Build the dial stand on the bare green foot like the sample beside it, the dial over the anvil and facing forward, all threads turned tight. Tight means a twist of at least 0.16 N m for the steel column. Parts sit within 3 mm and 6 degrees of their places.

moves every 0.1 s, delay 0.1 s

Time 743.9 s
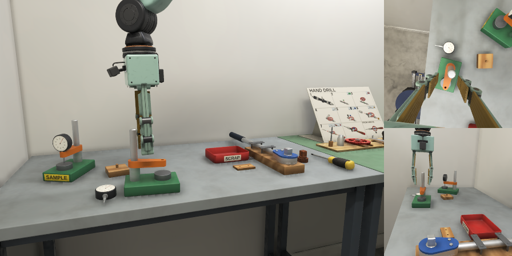C510 R462544440503600499467502594065e544381415

R496474504497482497500
R494475506496482497500
R492476507496482497500
R489478508496482498500
R488480509496482498500
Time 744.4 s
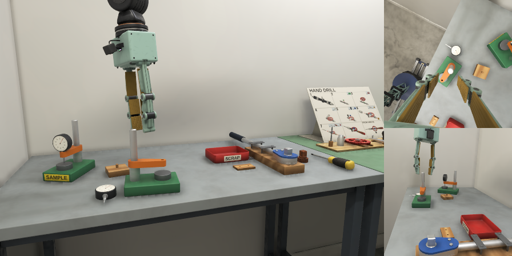C510 R459530443508600495437509578065e545380417

R486481510496482498500
R483482510495482498500
R481485508495482499500
R479488507495482499500
R477492503495482499500
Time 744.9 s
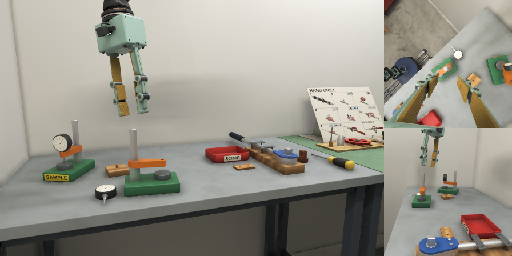C510 R451519448513599491415516551065e541387421

R475499500495482499500
R477507493495482500500
R480513488495482500500
R485518485495483500500
R488521484494483500500
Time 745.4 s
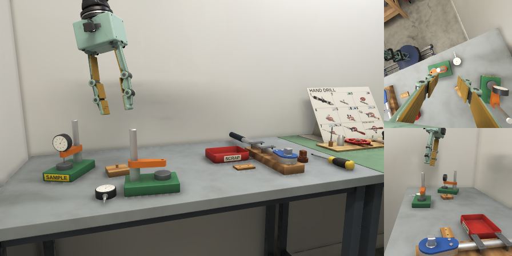C510 R440518447518598487404521521065e531403422

R492522484494482501500
R494522485494482501500
R496523485493483501500
R496524487493483501500
R498524488493483501500
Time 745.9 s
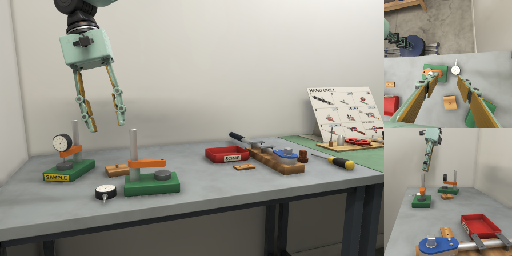C510 R435529439523596484403521486065e524416420

R498524488493483501500
R498525489493483501500
R499526490493483501500
R500525492492484501500
R500526494492484501500
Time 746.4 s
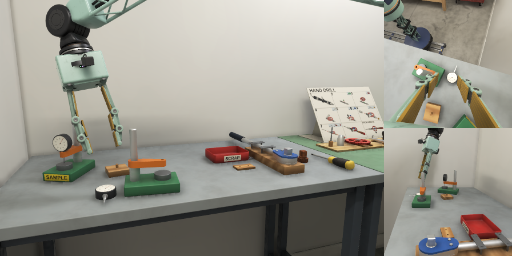C510 R434544432528594480415515450065e519429419

R499527496492484502500
R500526496492484502500
R501523498493485502500
R500521499494488501500
R500515499496492501500
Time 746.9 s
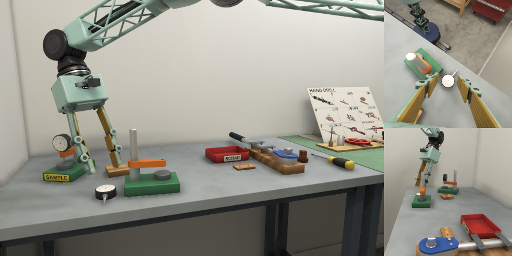C510 R434557430533591476434504425065e515444420

R500510500498496501500
R500505500
hold
R500500500
R501499500500500500500
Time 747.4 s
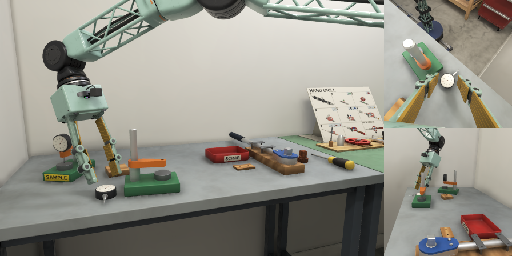C510 R434562430534591475440500420065e513449421

R500500500
R500505500
R500511500
R500518500
R500520500
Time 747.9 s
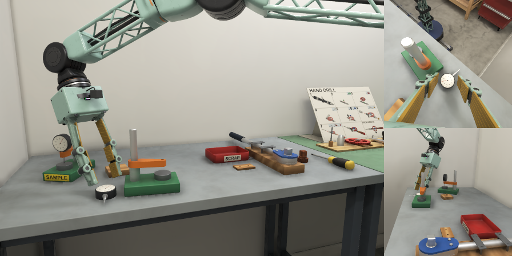C510 R434564430534591475440500420065e513451421

R501517499
R500512500
hold
hold
hold
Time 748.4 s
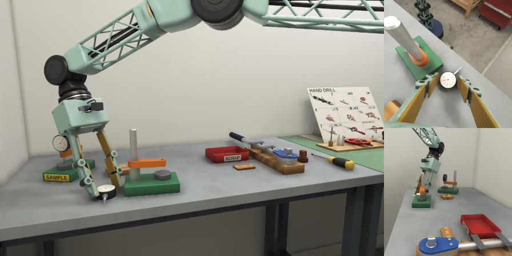C510 R434572430534591475440500420065e512456421

R500500500
R500500500500500500460
R500500500500500500460
R500500500500500500460
R500500500500500500460
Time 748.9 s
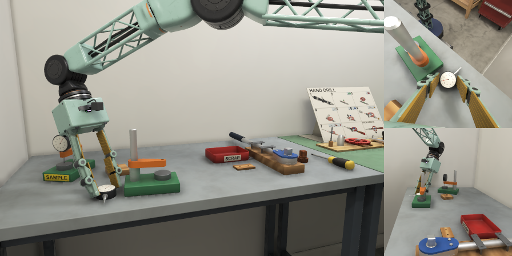C510 R434572430534591475440500420054e512456421

R500500500500500500490
R500500499500500500490
R500499499500500500490
R500493500
R500485500
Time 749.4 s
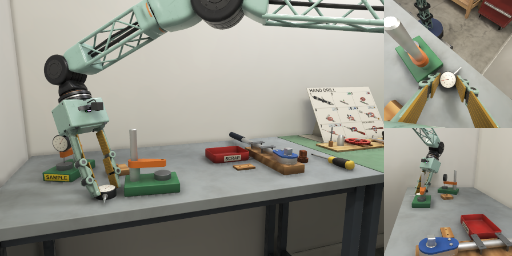C510 R434572429534591475440500420053e512455421

R501475500501498503500
R501471498503495506500
R504472496504493509500
R505478493505491511500
R508481491506489512500
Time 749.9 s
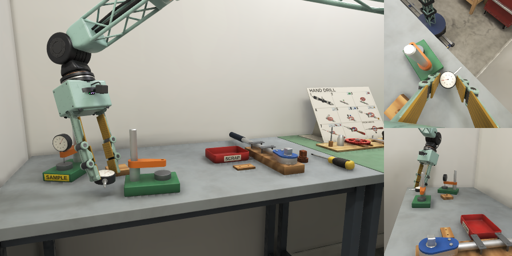C510 R435560428526594481447498415053e516435418

R510482489506488513500
R512483489506488513500
R512484489506488512500
R513486489506488511500
R513488489506487511500
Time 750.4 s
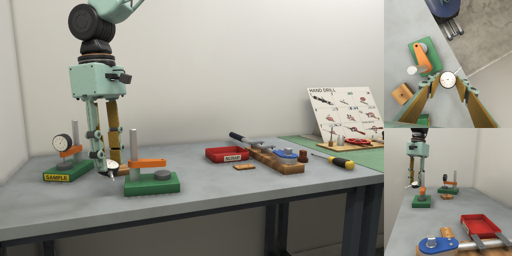C510 R440552423507600494465496406053e529400408

R514488490506487511500
R514488490505487511500
R515489490505487510500
R516489491505487510500
R516489493505488511500
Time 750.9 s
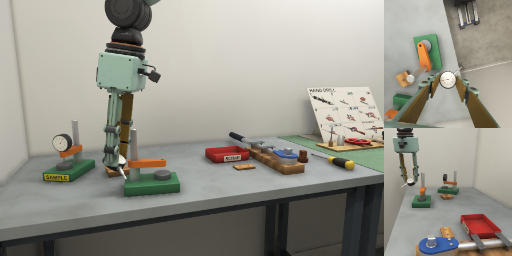C510 R448546417483598504492503400053e542379400

R517490494505488511500
R519490496505488510500
R520490497505488510500
R520490500505488511500
R520491503505488511500
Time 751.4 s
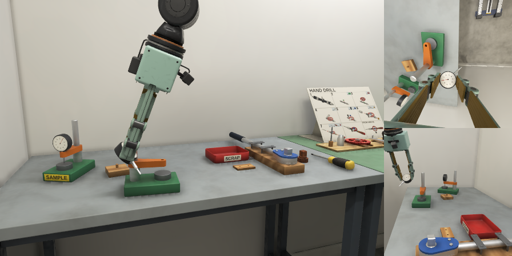C510 R458540414460591508513514402053e554365397

R521492506506489511500
R521493507506490512500
R520494514506491513500
R518495518506491514500
R516495520506492515500
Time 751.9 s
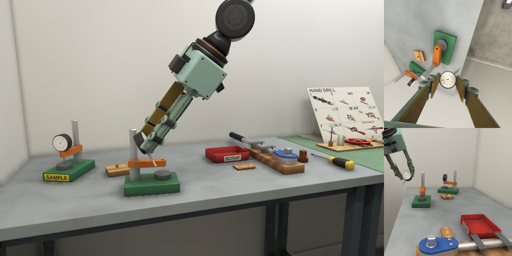C510 R468536419440579508526529408053e561359402

R514496523507493515500
R512498525507494515500
R510499526507495516500
R508500527507496517500
R506500528507497518500
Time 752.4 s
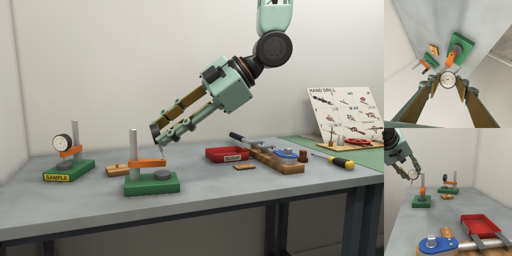C510 R477534432418556509526550418053e557367419

R504502525507498517500
R503504521506499515500
R501507514504500511500
R500510507502500506500
R499509501
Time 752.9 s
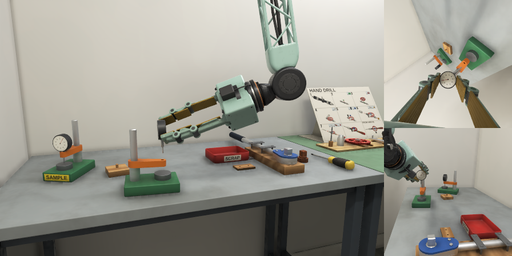C510 R479535442407535511515563424053e548388438

hold
hold
hold
R500503500500500501500
R500507500
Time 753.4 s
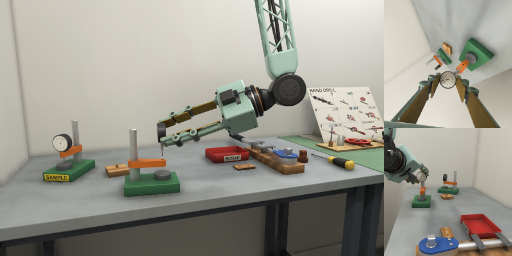C510 R479537443406534511514564424053e545392440

R500511501
R500513500
R500513500
R500513500
R500511500
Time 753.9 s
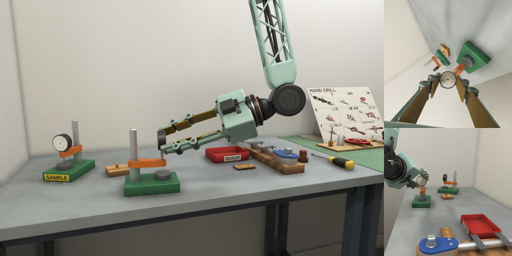C510 R479544443406533511513564424053e542399442

R500511500
R500509500
R500508500
R500507499
R500506499
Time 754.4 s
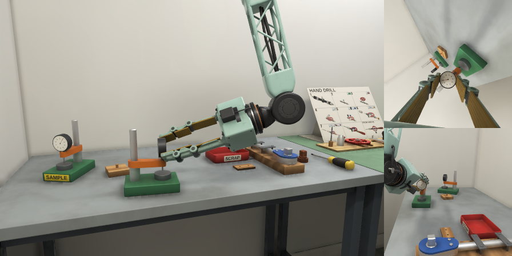C510 R479549443406533511513564424053e539405443

R500504500
R500502500
hold
hold
R500500500501500500531
hold
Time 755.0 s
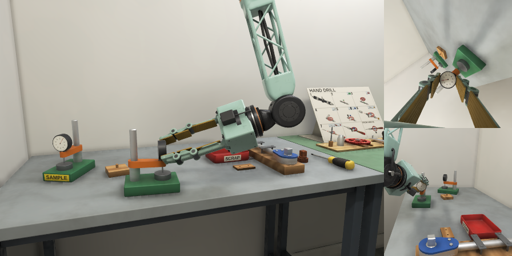C510 R479550443406532511513564424053e538407444

hold
hold
hold
hold
R503499500
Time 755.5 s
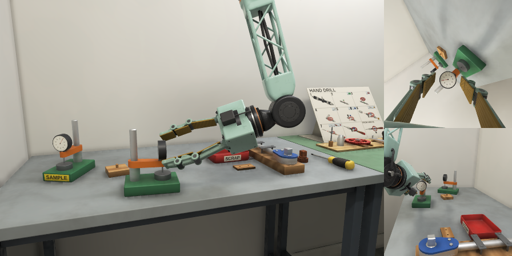C510 R479550443406532511513565425085e538407444

R508497499
R516492498
R524484498
R526478498
R522475498
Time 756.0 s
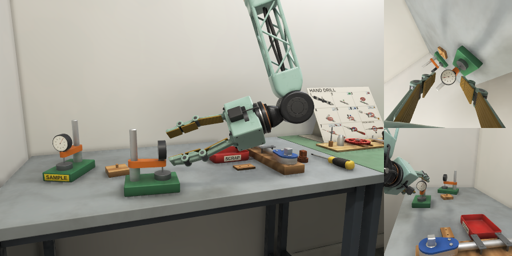C510 R484548442406532512513565425085e540404445

R514478498
R508484499
R504492500
hold
hold
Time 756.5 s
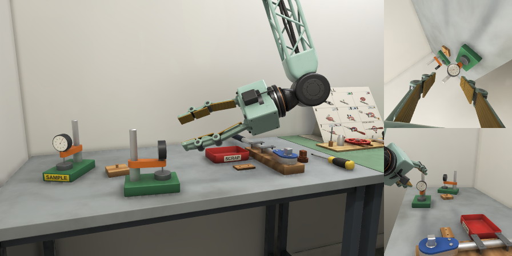C510 R493537441406533512513565425085e546395446

hold
hold
hold
hold
hold
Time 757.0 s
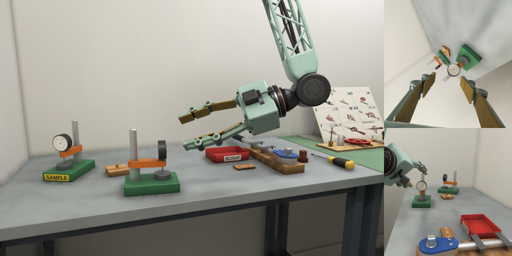C510 R493537441406532511513565425085e546395446

hold
hold
hold
hold
hold
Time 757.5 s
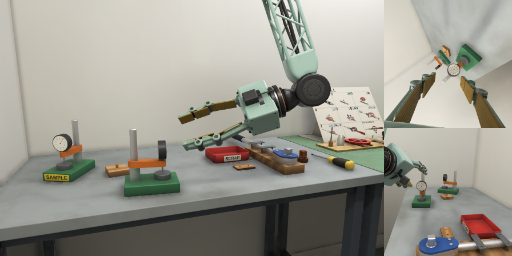C510 R493537441406532511513565425085e546395446

done
